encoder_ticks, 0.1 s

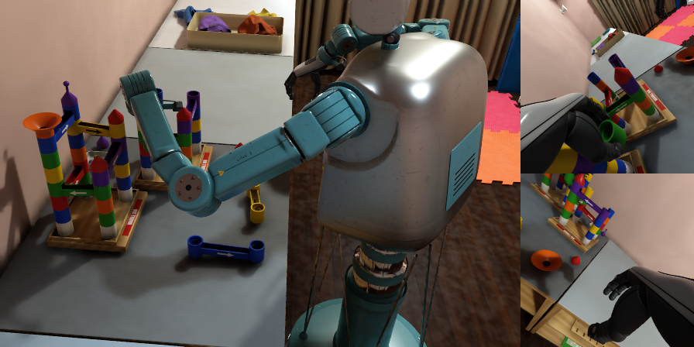R joints 69 73 -69 127 62 -55 28, 460 -251 899, 0 0 -100, 87 50 0, 57, tips 15 11 124, 21 82 126, 4 83 126. L joints 52 45 -19 97 68 -86 -16, 555 302 943, 0 0 -100, -77 64 0, 31, tips 15 -22 124, 21 -69 126, 3 -68 125. Torso joints 256. Base. Camera -381 1066 1663, 50 -66 -57, -78 -63 4
2836,2874,1268,3493,2749,1418,2371,57,15,11,124,21,82,126,4,83,126,2635,2564,1830,3149,2824,1073,1869,31,15,-22,124,21,-69,126,3,-68,125,256,0,0,2048

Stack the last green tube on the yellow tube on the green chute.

2836,2875,1268,3493,2749,1419,2370,57,15,10,124,21,82,126,4,83,126,2754,2518,1794,3065,2815,1026,1864,16,16,-36,121,20,-59,123,4,-64,124,256,0,0,2048
